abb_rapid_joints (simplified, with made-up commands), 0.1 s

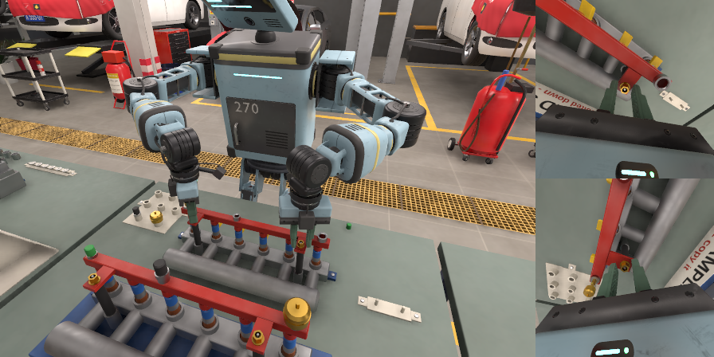R joints 100 10 -98 69 92 -83 116, 529 -36 999, 0 0 -100, 84 55 0, 25. L joints 95 41 -90 83 -94 86 -118, 532 263 998, 1 0 -100, -34 94 -1, 25. Torso joints 508. Base. Camera 1019 340 1486, -80 -27 -54, -32 95 0
T_ROB_R: MoveAbsJ [99.5,10.0,-97.7,69.0,92.3,-82.8,115.7], v10, fine, tool0;
T_ROB_R: g_MoveTo 25.1;
T_ROB_L: MoveAbsJ [94.7,40.8,-89.7,82.7,-93.6,86.0,-118.3], v10, fine, tool0;
T_ROB_L: g_MoveTo 25.1;
Set_torso [508.2];
Set_base [0.0,0.0,0.0];

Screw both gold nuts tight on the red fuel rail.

T_ROB_R: MoveAbsJ [99.5,10.0,-97.5,68.9,92.1,-82.8,87.0], v20, fine, tool0;
T_ROB_L: MoveAbsJ [94.3,40.7,-88.9,82.6,-93.9,86.7,-89.7], v40, fine, tool0;
Set_base [0.0,0.2,0.0];
